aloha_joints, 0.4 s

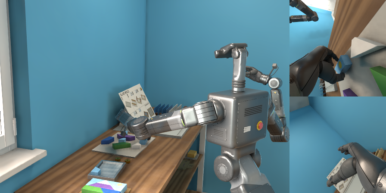R joints -1 42 75 135 -85 63 -106, 284 -400 460, 63 77 8, 73 -62 28, 96, tips 15 -12 123, 21 106 124, 4 106 125, -13 107 122, -28 104 102. L joints 67 28 -64 52 116 -81 -139, 575 119 38, 40 -48 -78, 77 64 0, 26, tips 16 -18 124, 15 -75 125, 6 -43 74, -10 -40 66, -21 -39 60. Torso joints 299. Base. Camera -971 1384 736, 76 -62 -21, -63 -78 2
[1.177, 0.481, -1.110, 0.911, 2.022, -1.414, -2.430, 0.27, 0.016, -0.018, 0.124, 0.015, -0.075, 0.125, 0.006, -0.043, 0.074, -0.010, -0.040, 0.066, -0.021, -0.039, 0.060, -0.025, 0.739, 1.308, 2.357, -1.475, 1.101, -1.854, 1.00, 0.015, -0.012, 0.123, 0.021, 0.106, 0.124, 0.004, 0.106, 0.125, -0.013, 0.107, 0.122, -0.028, 0.104, 0.102, 0.299, 0.000, 0.000, 0.000]

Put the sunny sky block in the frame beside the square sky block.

[1.175, 0.479, -1.109, 0.905, 2.021, -1.415, -2.435, 0.19, 0.015, -0.023, 0.124, 0.015, -0.070, 0.125, 0.006, -0.043, 0.074, -0.010, -0.040, 0.066, -0.021, -0.039, 0.060, -0.025, 0.739, 1.308, 2.357, -1.475, 1.101, -1.854, 1.00, 0.015, -0.012, 0.123, 0.021, 0.106, 0.124, 0.004, 0.106, 0.125, -0.013, 0.107, 0.122, -0.028, 0.104, 0.102, 0.299, 0.000, 0.000, 0.000]
